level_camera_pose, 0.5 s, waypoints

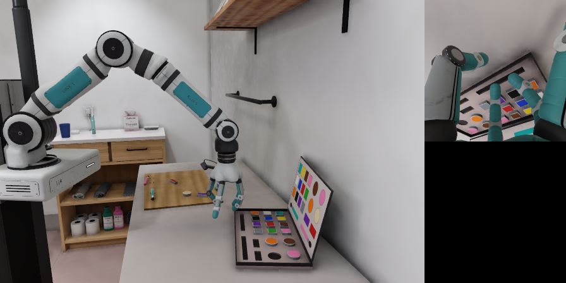R 43 415 976, 0 100 -1, 100 0 -6, 42, tips 0 -29 146, 113 -37 129, 17 23 147, -17 23 147, -109 -35 133. Base. Camera 474, 0 20 98, 100 2 0
R511604494500600499600500494042t500500500i500500500m500500500r500500500l500500500 B500500500

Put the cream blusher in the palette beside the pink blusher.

R482604533500600500600500494042t500501500l495499496
